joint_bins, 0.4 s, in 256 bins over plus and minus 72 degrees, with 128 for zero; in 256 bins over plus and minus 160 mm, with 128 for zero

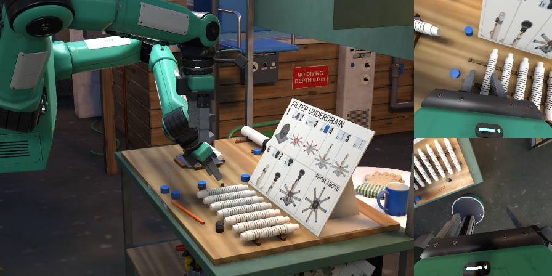R joints -17 128 24 119 -56 76 -142, 459 -351 355, 0 0 -100, 0 -100 0, 110. L joints 96 21 -119 110 -128 77 117, 589 91 91, 53 19 -83, 30 -95 -3, 37. Torso joints 695. Base. Camera 230 -1577 698, 19 94 -28, 98 -20 -1

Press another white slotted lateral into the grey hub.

128 128 128 128 128 128 128 255 127 127 125 129 122 122 125 87 129 128 128 128
